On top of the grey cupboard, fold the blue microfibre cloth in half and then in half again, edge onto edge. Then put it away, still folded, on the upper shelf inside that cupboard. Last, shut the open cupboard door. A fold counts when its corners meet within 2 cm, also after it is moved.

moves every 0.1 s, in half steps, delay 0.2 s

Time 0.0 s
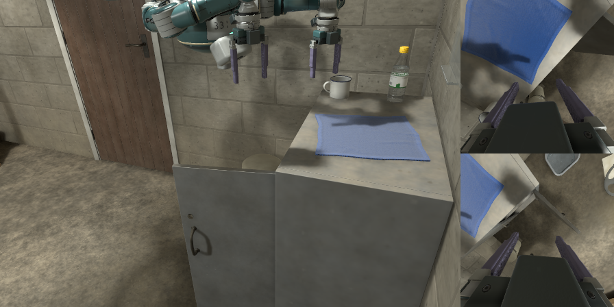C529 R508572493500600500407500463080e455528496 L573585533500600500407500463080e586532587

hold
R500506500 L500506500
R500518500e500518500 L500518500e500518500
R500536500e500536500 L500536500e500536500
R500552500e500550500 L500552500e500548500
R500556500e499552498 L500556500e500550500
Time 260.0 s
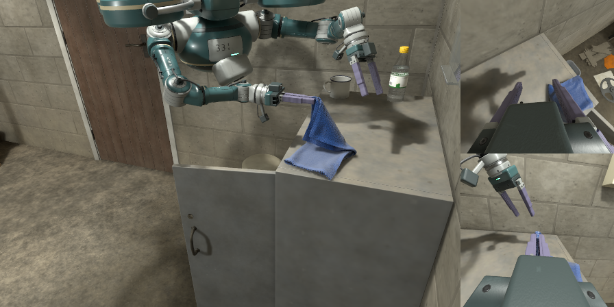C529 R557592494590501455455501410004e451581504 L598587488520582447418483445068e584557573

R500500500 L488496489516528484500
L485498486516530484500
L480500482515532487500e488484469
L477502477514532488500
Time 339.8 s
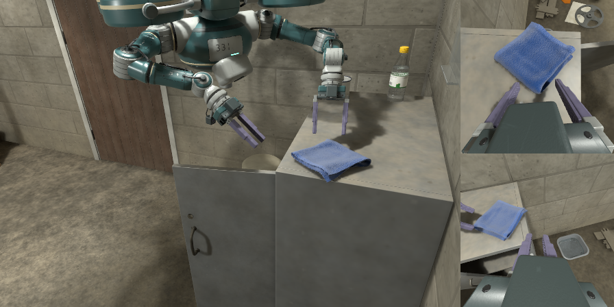C529 R512607458565560453435512425022e421554493 L568618488488587451403500524076e582565572

R487498492495496511500
hold
R500500500498500501500
R500500500
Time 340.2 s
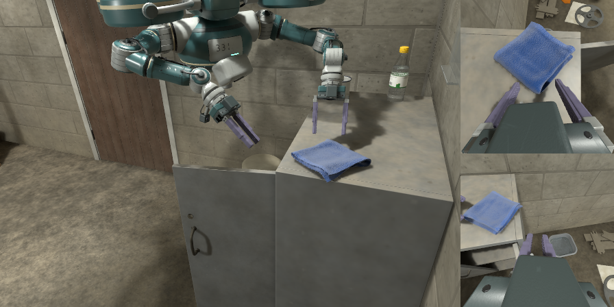C529 R508606455560564452437501422020e421549493 L568618488488587451403500524076e582565572

hold
L501504502500500500503
L502516506
L504528512500498500504
L503536515
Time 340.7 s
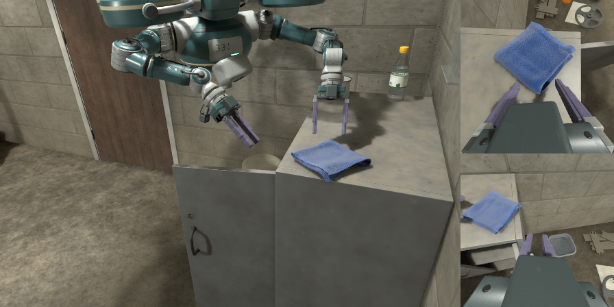C529 R508606455560564452438500422020e421549493 L568618488488587451403500524076e582565572

L504534512
L502530503
L499528496
L496524491
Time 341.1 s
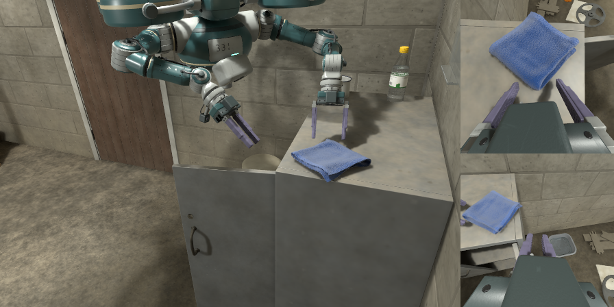C529 R508606455560564452437500422020e421549493 L568624490489587451403500523080e582567574

L497522492
L500516493
L499512496
hold
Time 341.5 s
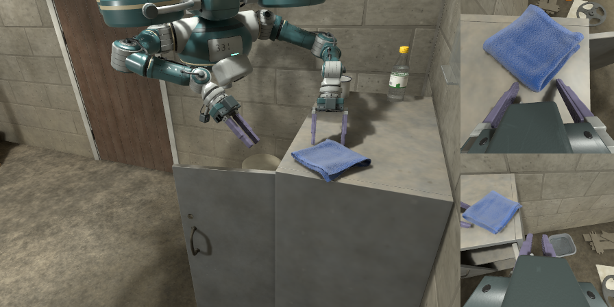C529 R508606455560564452437500422020e421549493 L568629489489587451403500523080e581569573

L499504498
hold
L499504498500500500500
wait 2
L499504498500500500488
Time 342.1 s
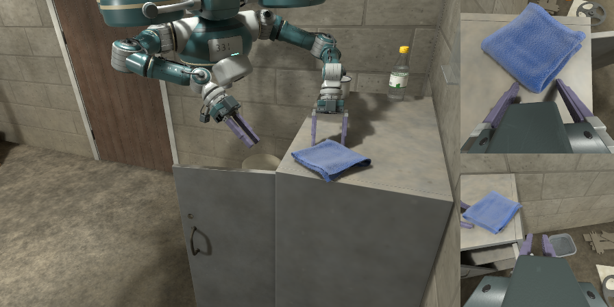C529 R508606456560564452437500422020e421549493 L568630488488587451403500523080e580570572

hold
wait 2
L499502498500500500490
L499502498500500500490
L500502500500500500494
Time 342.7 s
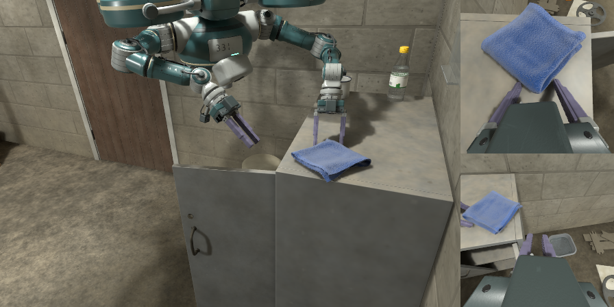C529 R508606455560564452437500422020e421549493 L568630488488587451403500523068e580570572

hold
hold
L500502500500500500490
hold
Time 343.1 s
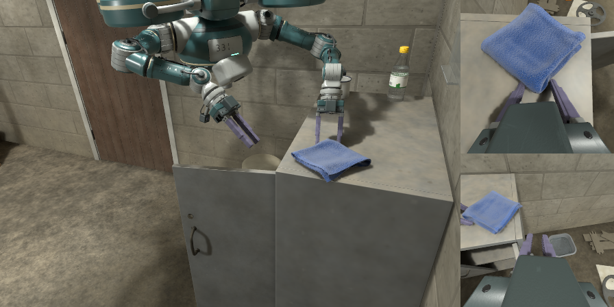C529 R508606455560564452437500422020e421549493 L568630488488587451403500523054e580570572

L500502500500500500497
hold
L500502500500500500490
hold
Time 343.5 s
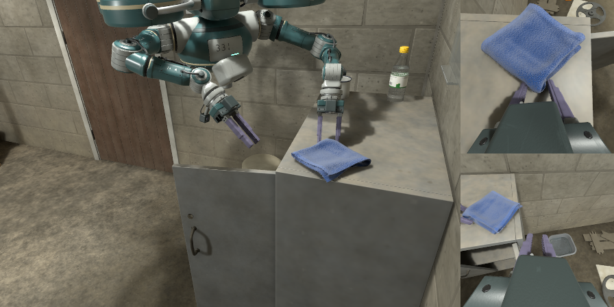C529 R508606455560564452437500422020e421549493 L568630488488587451403500523043e580570572

L500502500500500500496
hold
L500502500500498500490
hold
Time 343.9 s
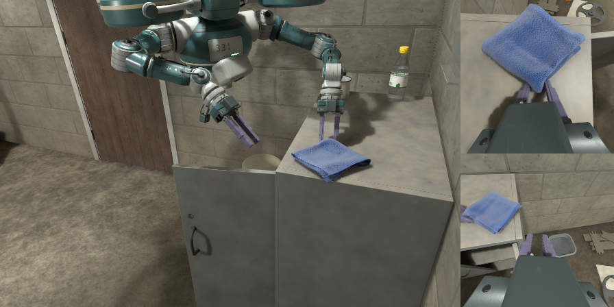C529 R508606455560564452437500422020e421549493 L568630488488586451403500524031e580570572

L499502498500500500496
hold
hold
L499502498500500500491
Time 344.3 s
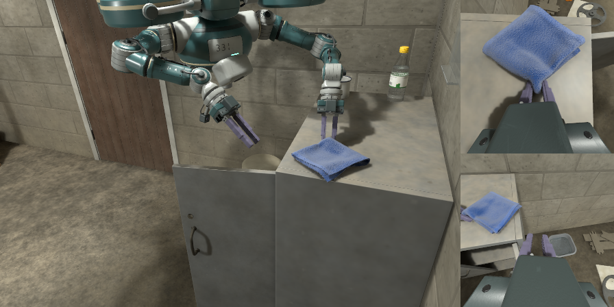C529 R508606455560564452437500422020e421549493 L568630488488586451403500523019e580570572

hold
hold
hold
L500502500500500500494
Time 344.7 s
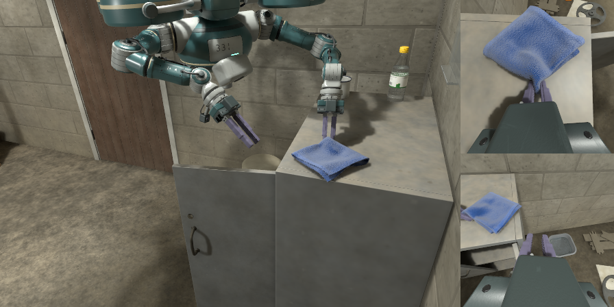C529 R508606455560564452437500422020e421549493 L568630488488587451403500523012e580570572

L500502500500500500494
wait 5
L497500509500498500500
L494498519500496500500
L492498530500492500500
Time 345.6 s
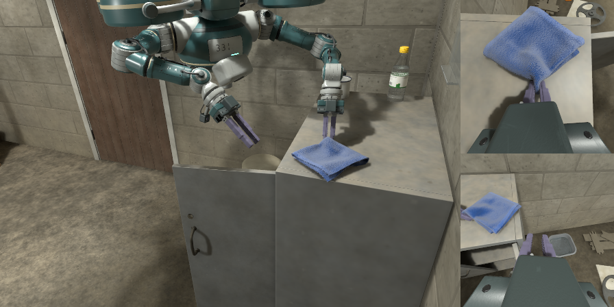C529 R508606455560564452437500422020e421549493 L568630488488586451403500523009e580570572

L491498536500490500500
L491500540501486502500
L491500540501486502500
L491500540500486500500
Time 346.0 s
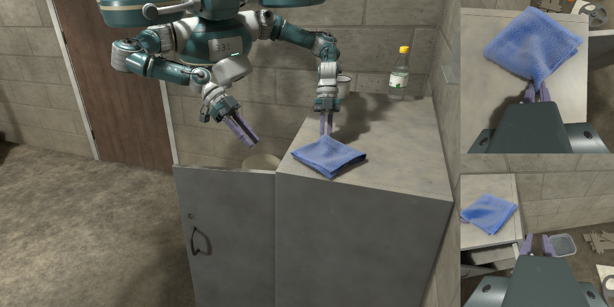C529 R508606455560564452437500422020e421549493 L567630493491586450402500519009e582569577

L491500540500486500500
L492500537502486499500
L493502532503488501516
L494500519
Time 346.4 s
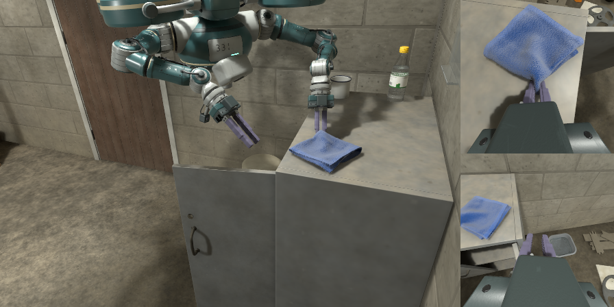C529 R508606455560564452437500422020e421549493 L565630501495586450400500510009e583568584

L498500508
hold
hold
hold
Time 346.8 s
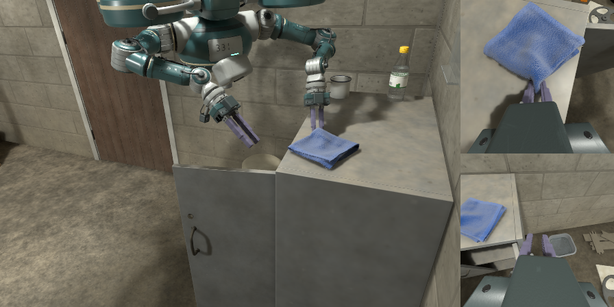C529 R508606455560564452437500422020e421549493 L564630505498587450400500504017e583567587

L500500500500500500525
hold
hold
hold
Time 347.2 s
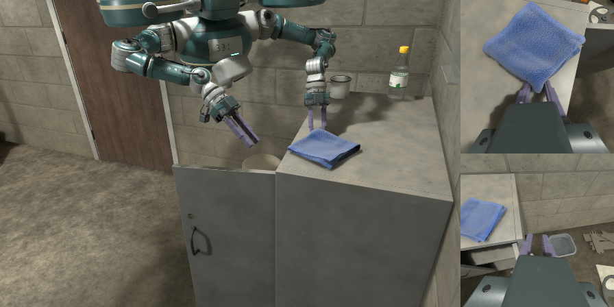C529 R508606455560564452437500422020e421549493 L564630505498587451400500504034e583567587

L500500500500500500525
L499500503
L499496506
L500488510
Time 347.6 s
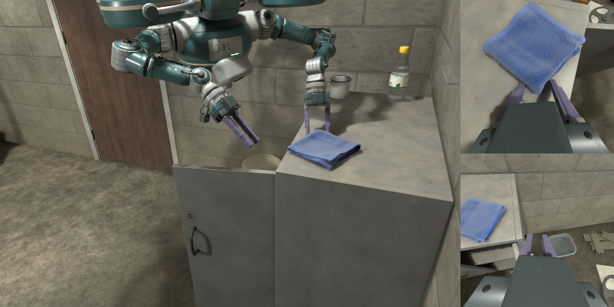C529 R508606455560564452437500422020e421549493 L564630505498587451400500504059e583567587

L501476512
L503458518
L502446520
L502448520
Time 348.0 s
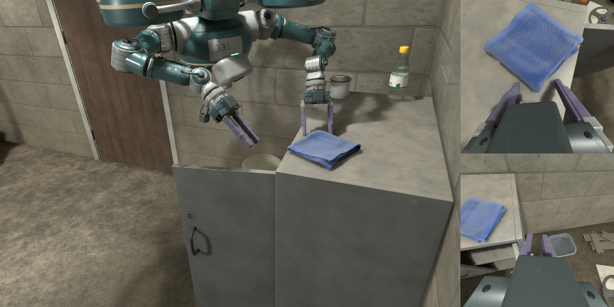C529 R508606455560564452437500422020e421549493 L564627507498587450400500504075e584565588

L500464514
L500480507
hold
hold
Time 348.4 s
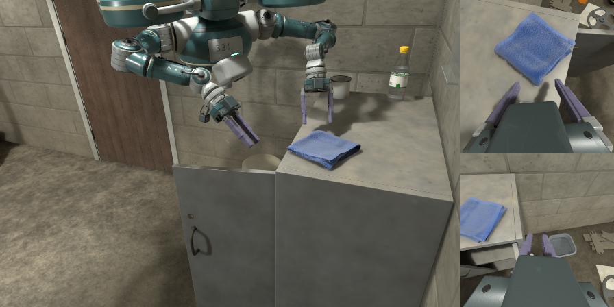C529 R508606455560564452437500422020e421549493 L564618511498587450400500504075e585560592

hold
L500500493502490503500
L501496484506480505500
L503494476508470509500
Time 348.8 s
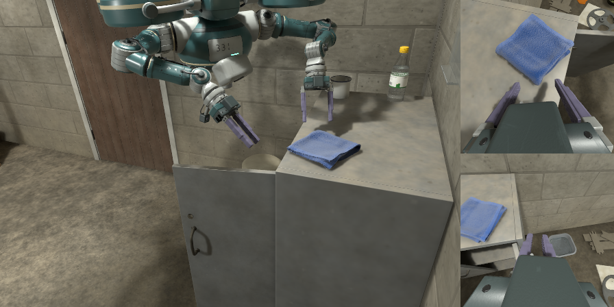C529 R508606455560564452437500422020e421549493 L564617511498587451400500504075e585560592

L502492472511466512497
L502494472512464514500
L501494470512464511500
L502494472512464511500
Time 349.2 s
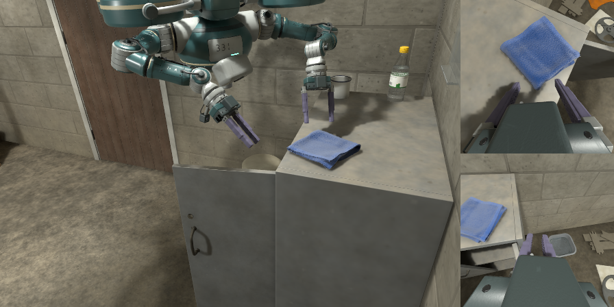C529 R508606455560564452437500422020e421549493 L565616506501590456402493484075e585563586

L501492470512464511500
L502492472512464511500
L502492472511464512500e486494449
L501494473511464512500e485492450
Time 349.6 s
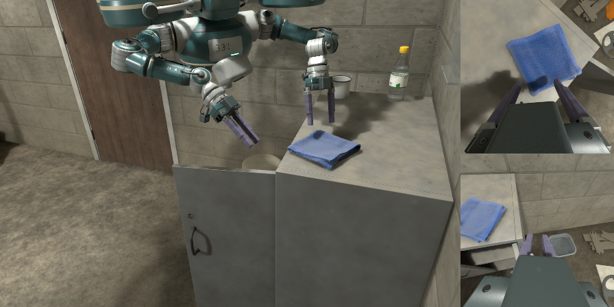C529 R508606455560564452437500422020e421549493 L565615501504593465409488460072e582565575

L502496474512462511500e481496452
L498500477511462509500
L499504481510462508500
L499506484509462506500
